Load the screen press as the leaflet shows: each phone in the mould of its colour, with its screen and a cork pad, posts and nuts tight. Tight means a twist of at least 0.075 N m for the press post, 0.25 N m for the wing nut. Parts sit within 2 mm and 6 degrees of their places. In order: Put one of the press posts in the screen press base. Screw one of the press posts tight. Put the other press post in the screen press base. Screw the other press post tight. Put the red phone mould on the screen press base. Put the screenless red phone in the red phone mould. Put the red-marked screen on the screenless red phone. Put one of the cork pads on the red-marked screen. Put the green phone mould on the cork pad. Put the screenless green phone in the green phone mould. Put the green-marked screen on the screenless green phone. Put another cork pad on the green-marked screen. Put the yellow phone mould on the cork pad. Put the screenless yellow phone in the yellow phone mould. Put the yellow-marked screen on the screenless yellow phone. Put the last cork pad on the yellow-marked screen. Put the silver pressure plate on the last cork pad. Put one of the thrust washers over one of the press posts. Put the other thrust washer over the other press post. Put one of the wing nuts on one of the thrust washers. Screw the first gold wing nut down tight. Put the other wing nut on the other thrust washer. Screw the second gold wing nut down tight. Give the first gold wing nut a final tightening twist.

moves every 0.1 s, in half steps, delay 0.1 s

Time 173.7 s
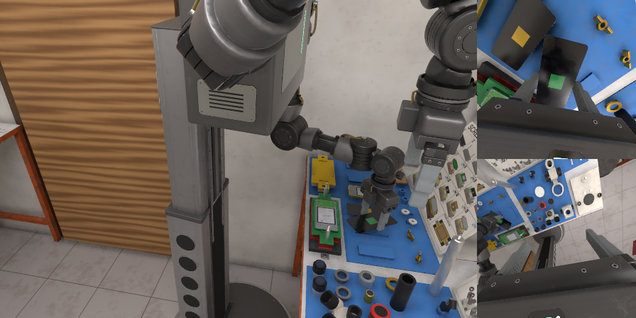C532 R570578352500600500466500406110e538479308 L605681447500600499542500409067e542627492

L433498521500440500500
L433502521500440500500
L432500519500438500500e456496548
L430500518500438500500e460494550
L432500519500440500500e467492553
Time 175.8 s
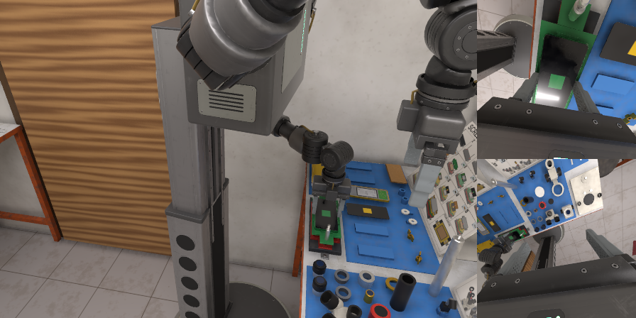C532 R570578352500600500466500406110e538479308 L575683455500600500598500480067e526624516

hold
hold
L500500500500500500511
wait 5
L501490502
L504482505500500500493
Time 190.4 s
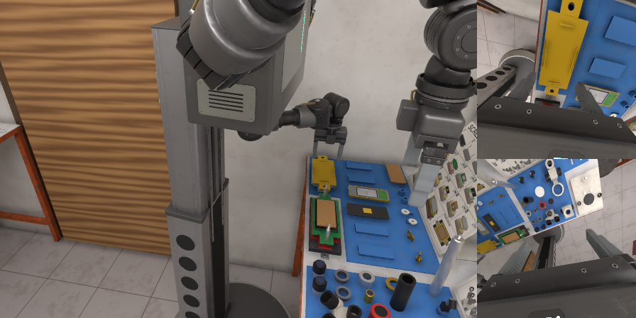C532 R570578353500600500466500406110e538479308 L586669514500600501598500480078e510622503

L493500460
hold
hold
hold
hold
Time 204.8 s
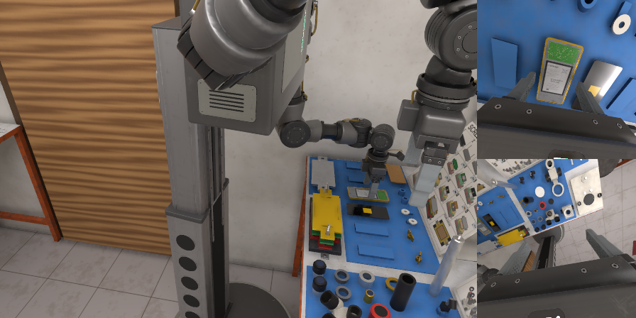C532 R571578353500600500466500406110e538479308 L623688493500600500484500401079e548627495

hold
hold
L500508500
L500514500
L500516500
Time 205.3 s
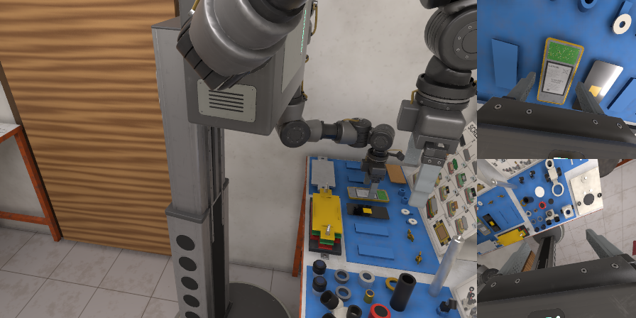C532 R570578352500600500466500406110e538479308 L623689493500600500484500401079e548627497

L500514500
L499512498
L499508498
L502504499
hold
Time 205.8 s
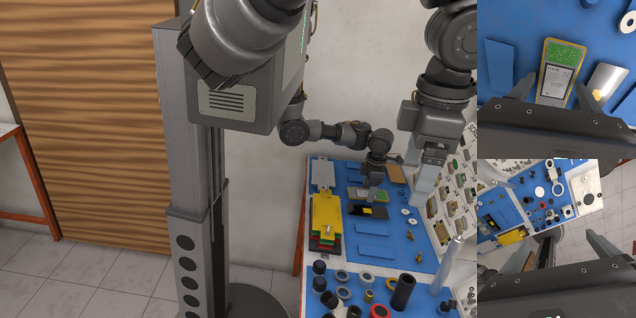C532 R570578352500600500466500406110e538479308 L622692492500600500484500401079e548627498

hold
hold
L500500500502500499478
hold
L498500501500500500500
hold
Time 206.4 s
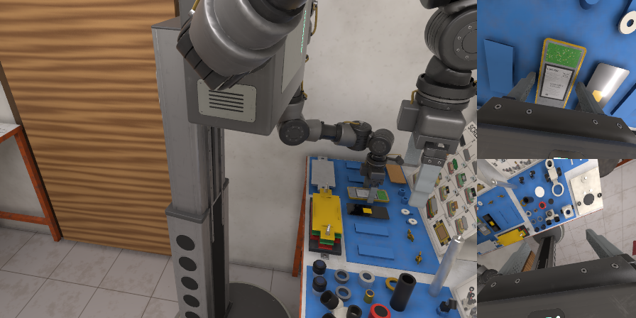C532 R570578352500600500466500406110e538479308 L623692492500600501484501401071e548627499

hold
hold
hold
hold
L494466489500492500500
L486434478500482500500
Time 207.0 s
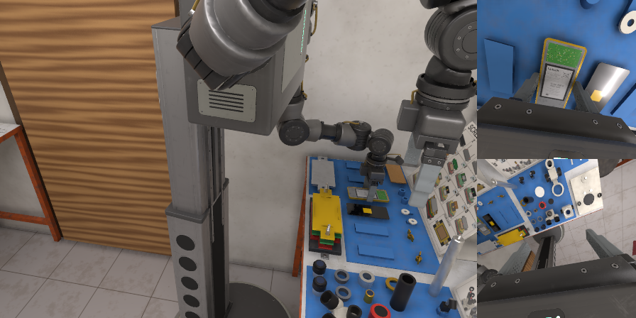C532 R571578353500600500466500406110e538480308 L622690492500600500486500401066e547627498

L472418456500464500500
L457426437500450500500
L446452423500438500500
L440482420500432500500
L434500422498430501500e452498516
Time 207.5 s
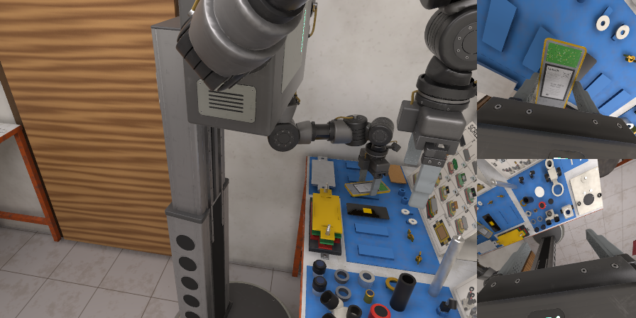C532 R570578352500600500466500406110e538479308 L612676477501600501529501404066e536627491

L432502424498430501500e456498518
L427500427498430501500
L424500432500430500500
L416500438499430498500
L413500451497430500500
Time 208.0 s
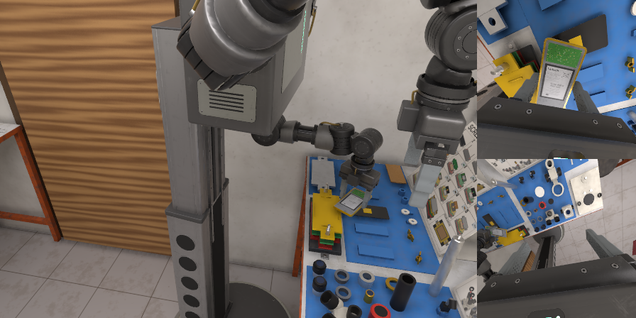C532 R570578352500600500466500406110e538479308 L593676460501600501579500438066e528626500

L409500466498434501500
L417500480498440501500
L437500493498456501500
L457500500498472501500
L480498503500486500500
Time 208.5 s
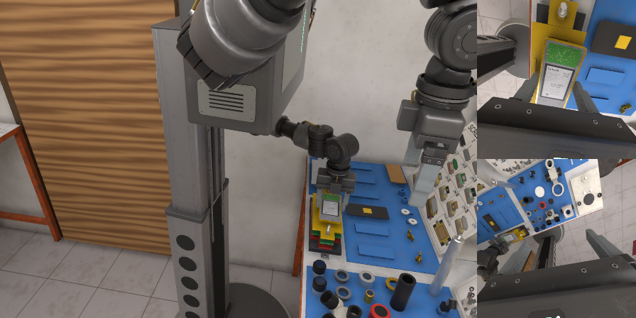C532 R570578352500600500466500406110e538480308 L576676455500600500598500478066e522624512

hold
L500500500
hold
hold
L500504500
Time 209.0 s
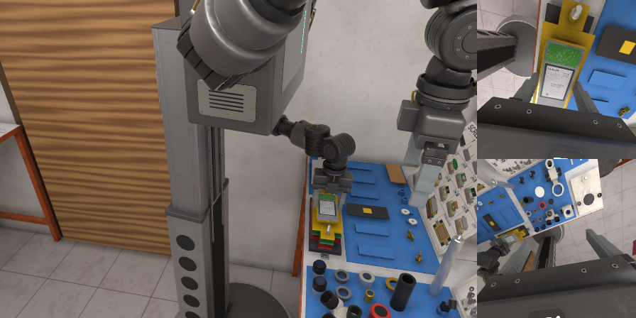C532 R570578352500600500466500406110e538480308 L574676455500600500598500480066e523624513

L502510499
L502512499
L500508500
L500506500
L498506501
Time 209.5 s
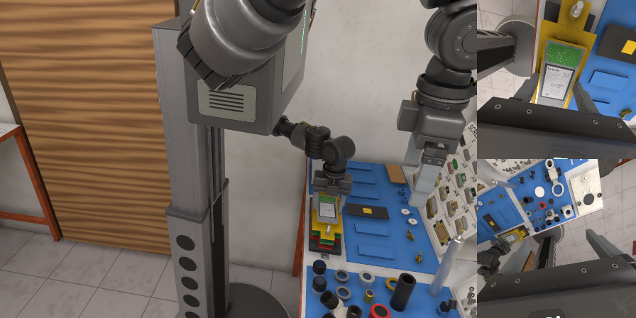C532 R570578352500600500466500406110e538479308 L575679455500600500598500480066e523624513

hold
L500502500500500500510
hold
hold
hold
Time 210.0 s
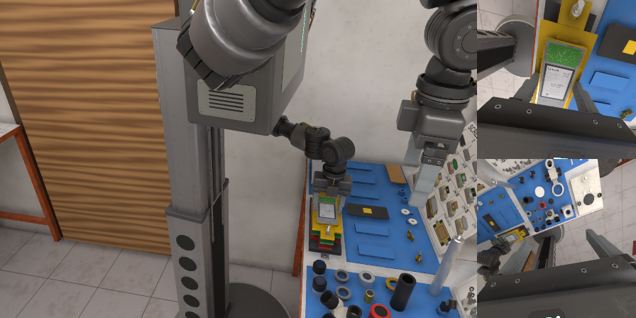C532 R570578352500600500466500406110e538479308 L575679455500600500598500480066e523624513

hold
hold
hold
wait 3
L498490501
L501480502
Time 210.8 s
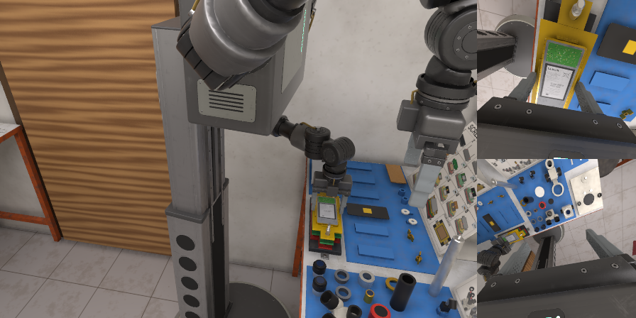C532 R570578352500600500466500406110e538480308 L575679455500600500598500480076e523624513

L511482502500510500500
L527492502500526500500
L552500503500552500500
L575500506500576500500e516510432
L592500513500592500500e529510423
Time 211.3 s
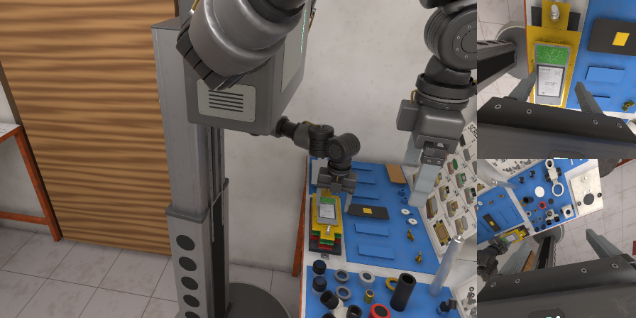C532 R570578352500600500466500406110e538479308 L582677456500600500590500457076e524625505

L600500520500602500500e543508425
L601500527500604500500e557506437
L597500535502604499500e563504447
L586512548502600499500e563502467
L571528554502590499500
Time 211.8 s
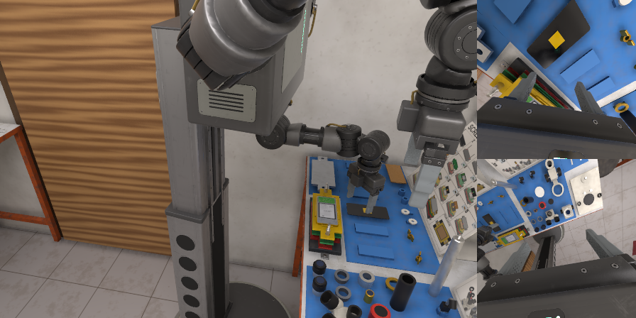C532 R570578352500600500466500406110e538479308 L606677462500600500525500403076e537627489

L548556547500568500500
L528570534500544500500
L512554519500520500500
hold
hold
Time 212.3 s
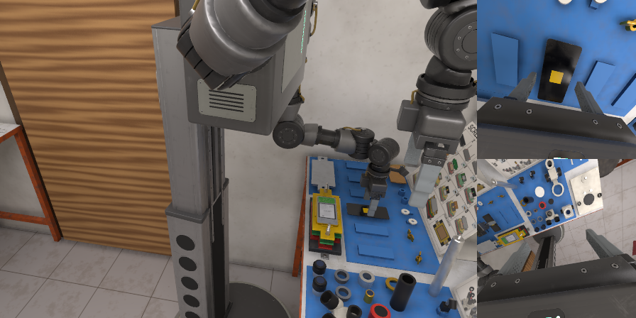C532 R571578353500600500466500406110e538479308 L615689470499600500481500402076e545627495

hold
hold
hold
L498508501500502500500
L498514501
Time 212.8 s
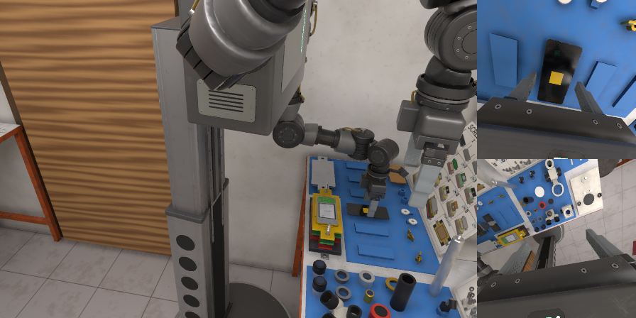C532 R570578352500600500466500406110e538479308 L615690470500600500482500402076e545627495

L500514500
L502510499
L502508499
L500508500
hold
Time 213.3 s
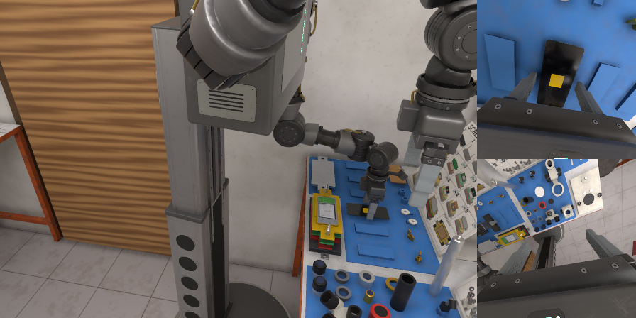C532 R570578352500600500466500406110e538479308 L615692470500600500481500402076e546627497

L498502501
hold
L500500500500500500477
L500500500
hold
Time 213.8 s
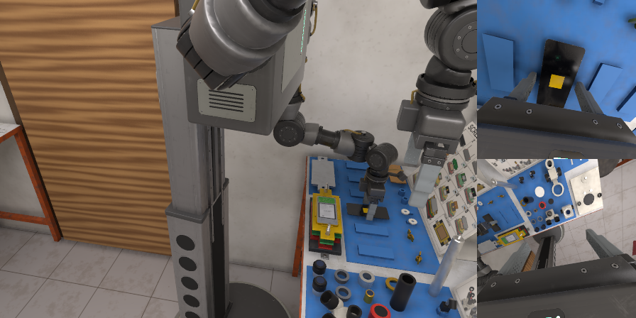C532 R570578352500600500466500406110e538479308 L615693470500600500481500402069e546627497

hold
hold
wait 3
L496468498500496500500
L491436494500490500500
L477416490502476499500
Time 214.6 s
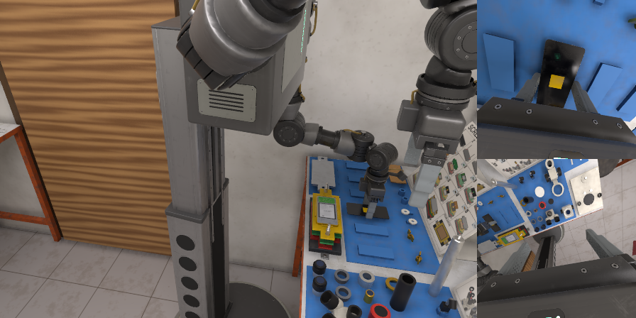C532 R571578353500600500466500406110e538479308 L615689470500600500483500402062e543627493

L465420487502462499500
L452448483500448500500
L447480480500440500500
L441498479501436502500
L443500481500436500500
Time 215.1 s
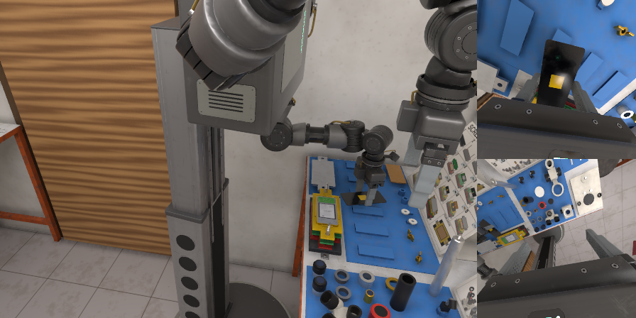C532 R570578352500600500466500406110e538479308 L604676466501600501522500402062e531627492

L443500478498436501500
L442500476498436501500e462496526
L443500478500436500500e467496530
L441500479500436500500
L444500479500436500500
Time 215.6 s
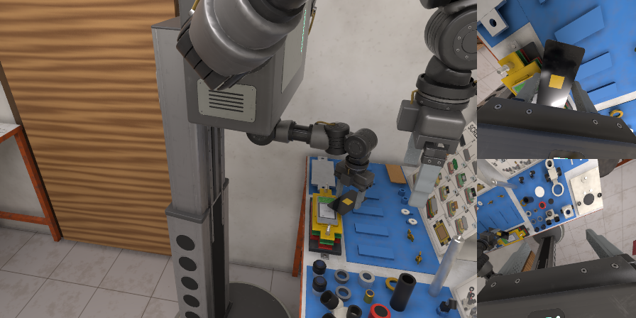C532 R570578352500600500466500406110e538480308 L590676461500600501571500429062e523626500

L446500478497438500500
L447500480499440498500
L450500480500446500500
L462500486500460500500
L476500491498474501500
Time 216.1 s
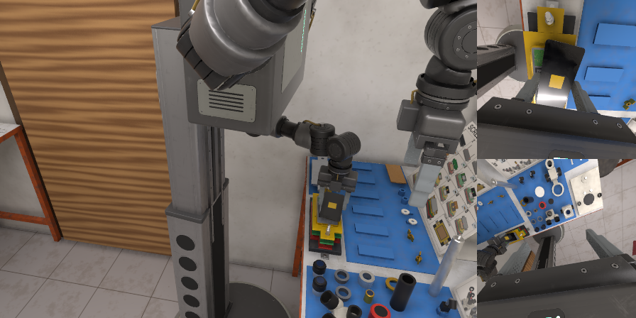C532 R570578352500600500466500406110e538479308 L577676456500600501596500472062e522624511

L489500496498486501500
hold
hold
L501504502
L501508502
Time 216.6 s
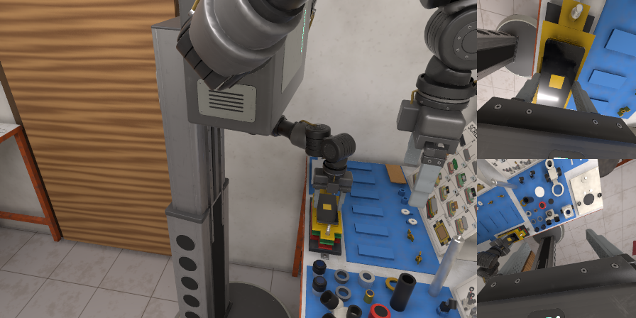C532 R570578352500600500466500406110e538479308 L574676455500600500598500481062e521624511

L501510502
L500510500
hold
L500502500
hold
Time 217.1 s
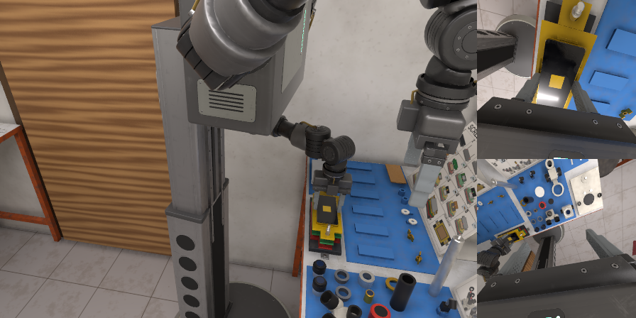C532 R570578352500600500466500406110e538479308 L575678455500600500598500481062e521624511

hold
L500500500500502500500
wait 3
L500500500500500500511
hold
hold
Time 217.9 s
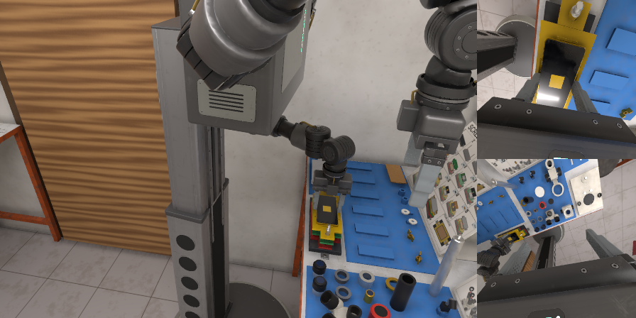C532 R570578352500600500466500406110e538480308 L575678455500600500598500480073e521624511

hold
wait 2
L500492500
L504486502500500500497
L517488512
L533496527
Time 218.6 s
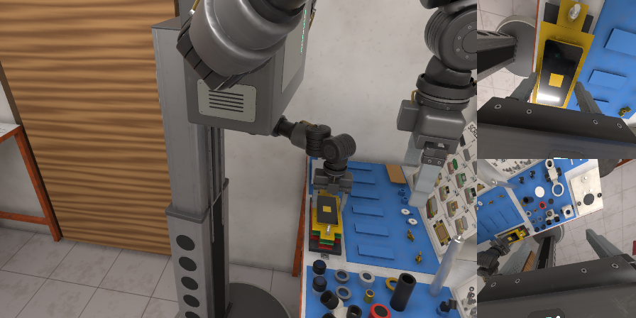C532 R570578352500600500466500406110e538479308 L576676456500600500598500480070e521624510

L555498546
L574500562
L586500570
L590504575
L591506574
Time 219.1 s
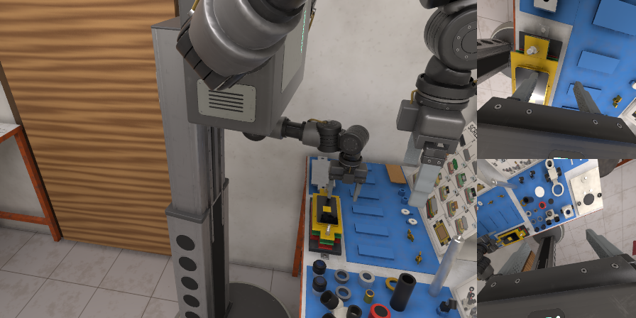C532 R570578352500600500466500406110e538479308 L594677471500600499598500480070e522625500

L592510576
L592512576
L592514576
L592516576
L592516576
